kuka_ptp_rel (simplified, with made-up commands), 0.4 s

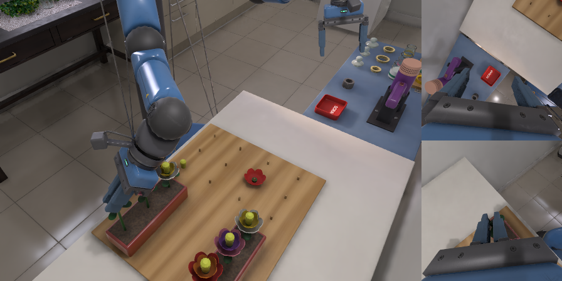R joints 38 31 71 -38 -95 -103, 435 -663 168, -31 -53 -79, -86 51 0, 13. L joints -17 33 91 0 -106 131, 632 42 253, 29 -10 -95, -89 -40 -23, 94. Torso joints 742. Base. Camera 807 -846 711, -41 58 -71, 81 58 0

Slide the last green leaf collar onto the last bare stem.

R: PTP_REL {A1 0.11, A2 -0.36, A3 0.52, A4 0.34, A5 0.41, A6 -0.69}
R: GRIP(10.0)
